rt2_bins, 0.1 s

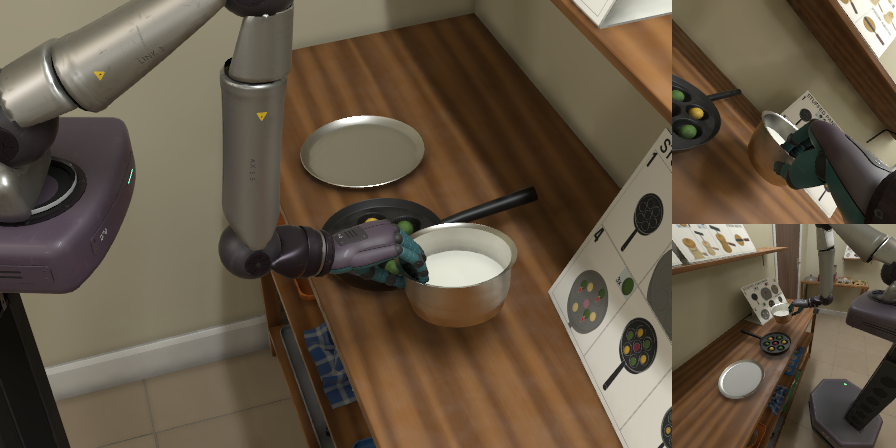R 506 84 129, 49 12 -86, 73 49 48, 0, tips 17 41 123, 22 54 125, 4 53 124, -12 56 121, -26 66 109. Camera 619 -1037 1120, -14 77 -62, 99 12 -7

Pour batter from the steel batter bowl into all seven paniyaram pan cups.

0 124 135 129 122 125 135 255 128 128 128 128 128 128 128 128 128 128 128 128 128 128 128
